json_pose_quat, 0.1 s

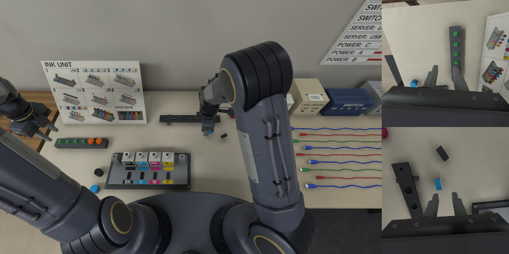R 455 -67 876, 0 0 -100, -100 3 0, 29. L 378 527 974, 0 0 -100, 99 -17 0, 32. Base. Head 0 57. Camera 43 2 1544, 54 0 -84, 0 -100 0
{"right": {"position": [0.455, -0.067, 0.876], "rotation": [0.001, 0.698, -0.716, -0.002], "gripper": 0.029}, "left": {"position": [0.378, 0.527, 0.974], "rotation": [0.001, 0.765, 0.645, 0.001], "gripper": 0.032}, "base": [0.000, 0.000, 0.000], "head": [-0.002, 0.999]}

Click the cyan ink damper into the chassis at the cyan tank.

{"right": {"position": [0.469, -0.085, 0.863], "rotation": [0.000, 0.719, -0.695, 0.001]}}
